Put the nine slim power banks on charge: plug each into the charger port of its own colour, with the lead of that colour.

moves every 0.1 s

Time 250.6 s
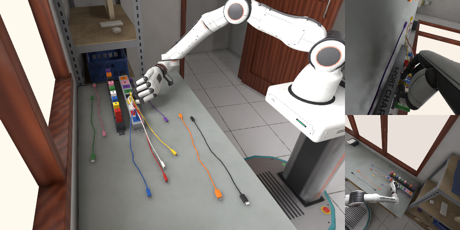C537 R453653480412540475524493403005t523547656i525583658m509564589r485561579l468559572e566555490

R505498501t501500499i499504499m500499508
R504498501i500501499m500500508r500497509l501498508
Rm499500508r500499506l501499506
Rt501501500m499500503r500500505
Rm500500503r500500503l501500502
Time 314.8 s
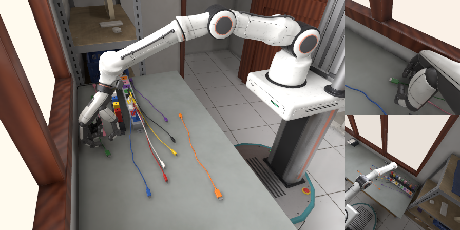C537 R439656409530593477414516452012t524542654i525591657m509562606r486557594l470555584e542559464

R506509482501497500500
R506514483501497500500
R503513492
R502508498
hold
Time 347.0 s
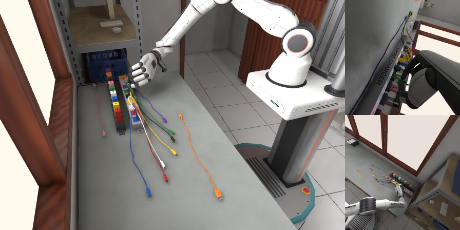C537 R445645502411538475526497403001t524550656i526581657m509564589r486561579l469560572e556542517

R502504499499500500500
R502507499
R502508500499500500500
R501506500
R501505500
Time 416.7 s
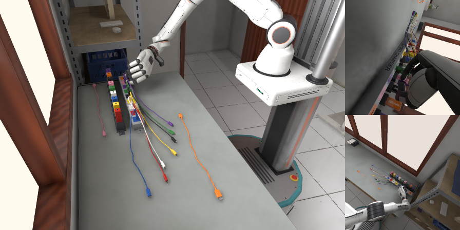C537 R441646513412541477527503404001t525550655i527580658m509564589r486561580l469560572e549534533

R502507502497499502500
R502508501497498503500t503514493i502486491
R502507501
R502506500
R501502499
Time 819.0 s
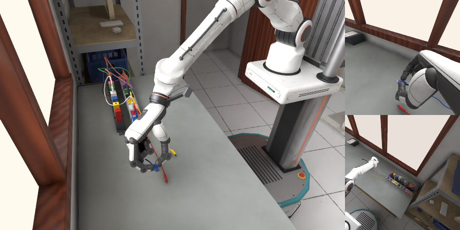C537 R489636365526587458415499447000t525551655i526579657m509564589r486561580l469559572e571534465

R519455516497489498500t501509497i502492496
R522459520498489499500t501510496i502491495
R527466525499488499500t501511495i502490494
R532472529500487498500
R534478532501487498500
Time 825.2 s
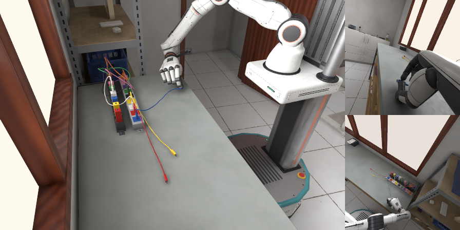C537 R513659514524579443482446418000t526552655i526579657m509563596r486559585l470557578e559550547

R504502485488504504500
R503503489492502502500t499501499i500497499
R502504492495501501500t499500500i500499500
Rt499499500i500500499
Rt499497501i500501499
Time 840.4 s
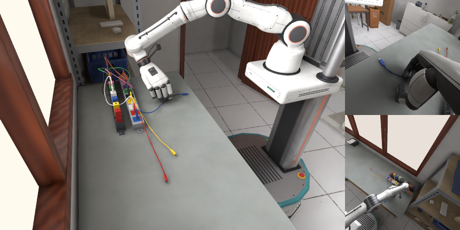C537 R493664502521597513555500416008t524546655i525588657m509562605r486557594l470555585e548554513

R500501503
R499501506
R499501508i500499499
R499501508
R499501508
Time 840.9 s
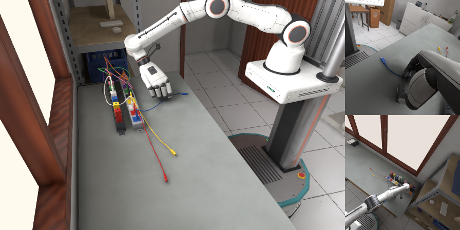C537 R492664506521597513555500416008t524546655i525587656m509562605r486557594l470555585e548556515

R499500508
hold
R501500502
hold
Ri499499501
hold
R501497500500500501500
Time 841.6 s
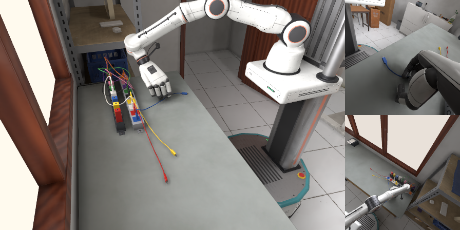C537 R491664507521597513555500416008t524546655i525587656m509562605r486557594l470555585e548557516

R502493500499499502500t500503500i500497501
R507485499496495503500t500505500i501495500
R513480498493491505500i501494500
R517483497492488506500t500504499i501494499
R519491497491487506500t500503500i500494500
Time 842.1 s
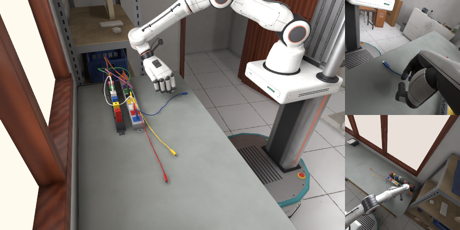C537 R496657506512599507564498424000t524551655i526581657m509562605r486557594l470555585e552544516

R518496496490486506500t500503500i500495500
R517496497490486506500t500503500i500495500
R518497497490487506500t500504500
R518499497491488506500t500504500
R517501497491487507500t500505500
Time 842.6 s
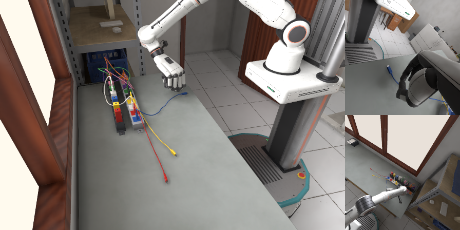C537 R504656503500600490582495443000t524556655i526575657m509562605r486557594l470555585e558534516

R517502497490487507500t500501499i500497499r500500499l500500499
R518503497490487506500t501502498i501496498m500500497r500500496l500501497
R517504497491486506500m500499495r500500496l501500496
R517504498491487506500t500502499r500500496l501501496
R517504498491488505500t500502499m500500496r500501496l500501497
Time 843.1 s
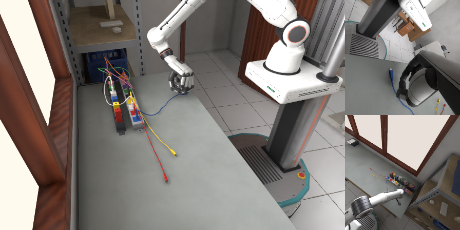C537 R513658501492595471594498466000t525556654i527574657m509561601r486557590l470556581e562528517

R512503499494491504500m500501497l500501498
R507501499497494503500m500501497r500501498l500500498
Ri500498499
hold
R501499500
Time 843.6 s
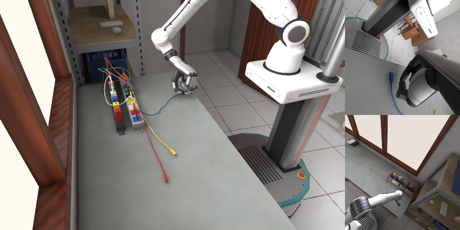C537 R516659500490593464597501476000t524556654i527574657m509563597r486558587l470557578e563526517

Rt500501499
R502500500499499500500i500499499
R502500501500493499500
R503500502501487497500
R504501502501484496500
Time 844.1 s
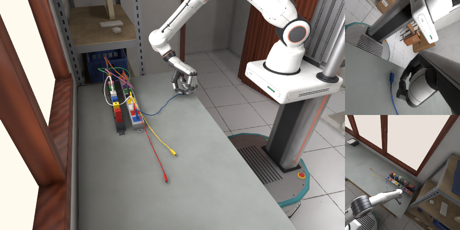C537 R517659500498593463599498488000t524556654i527574657m510563597r486558587l470557578e562528516

R504503502501483496500
R505505502502483497500
R505505502502484497500
R504506502502484496500
R504507503501485496500
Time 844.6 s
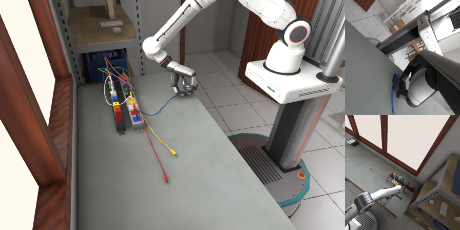C537 R520662502516593467598490520000t524556654i527574657m510563597r486558587l470557578e557535510

R503506502501491498500
R501503503501497500500
R499501504
R499501505
R500501504
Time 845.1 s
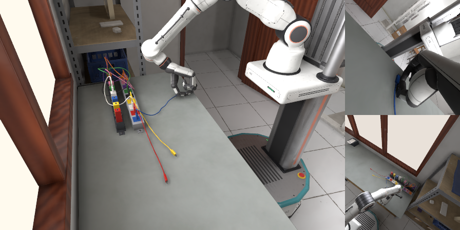C537 R520663503518593469596489525000t524556654i527574656m510563597r486558587l470557578e555537509

R500501504
R500501504
R500500504
R501499503
R501499503
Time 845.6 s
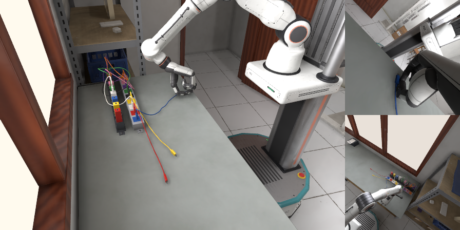C537 R520663505518593469596489525000t524556654i527574656m510563597r486558587l470557578e555537510

hold
hold
hold
hold
hold
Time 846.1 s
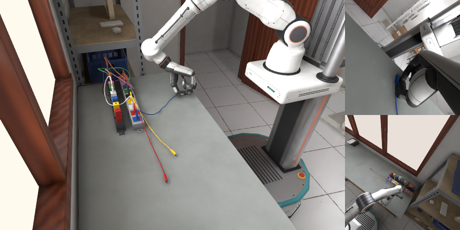C537 R520663506518593469596489525000t524556654i527574656m510563597r486558587l470557578e555537510

R499499499499499505500
R498498498497498511500
R497498498497498513500
R498499499497498512500
R498499501498499507500
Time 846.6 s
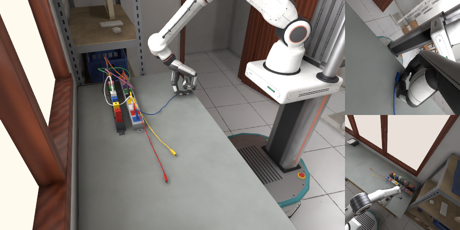C537 R518663505504594465596507528000t524556654i527574656m510563597r486558587l470557578e561529511

R499499503
R499500503
R500499502
R500498502
R500497502
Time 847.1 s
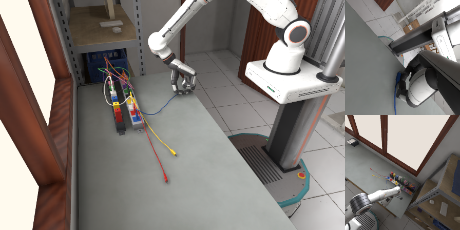C537 R517663506502594465596508528000t524556654i527574657m510563597r486558587l470557578e561528511

R500497503
R500498503
R500498502
R500498502
R500498502
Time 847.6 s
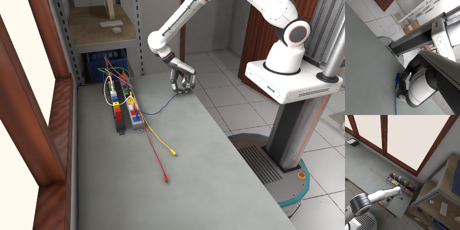C537 R516662507502594465596508527000t524556654i527574657m510563597r486558587l470557578e561528512

hold
R501499500500500501500
Rt500502499i500498499r499501499
Rm500500499l501501499
Rt500503499i500497499
R501498500500502499500t500499500i500502500m499499501r500499501l501500501
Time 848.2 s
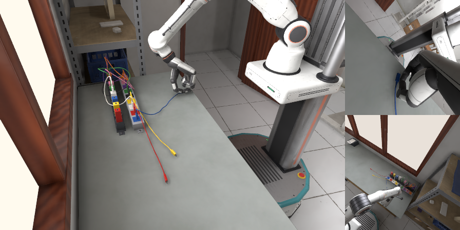C537 R516662507501594465596509528000t524556654i527574657m510563596r486559586l470557577e562528512

R501496499501505499500t500493500i499509500m499500503r500498504l500499502
R501494499501511499500t500489502i498514500r500499507l500501504
R501492499501516499500t500491501m500500503r500499506l500500504
R501492501501518498500i499506500m500500503r500500503
R501494501501518498500m500500503r500500502l500499502
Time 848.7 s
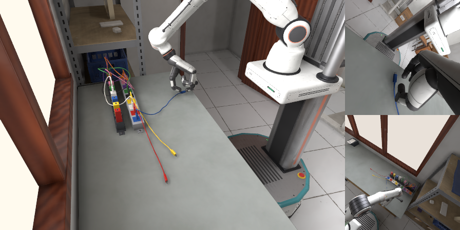C537 R516659507496594467600506506008t524545655i525588657m509562601r486557593l469557582e563526514

R502497502501518498500m500500503r500500501
R501499502501518498500m500500503l501499501
R501499503500518498500m500500503l501499501
R501499503500518498500l501499501
R501499503501517498500
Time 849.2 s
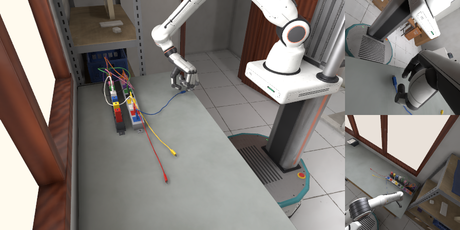C537 R516659508489595472596503471009t524545655i525589657m509562605r486557594l470556584e565525519

R501499504501517498500
R501499503501518499500
R502499503501518499500
R502499503501518498500
R501499503501518498500
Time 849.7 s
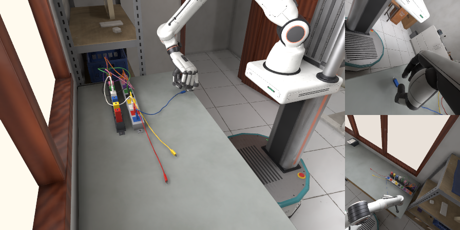C537 R516659510485597479583501444009t524545655i525589657m509562605r486557594l470555584e567522523

R501499504501518498500
R502499503501518498500
R501499503501518499500
R501499503501516499500
R502499502501512499500
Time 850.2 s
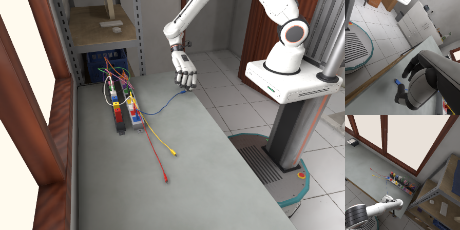C537 R515659512482598487559500419009t524545655i525589657m509562605r486557594l470555584e571519526

R501499501501507499500
R501499500500503500500
hold
hold
R501504500
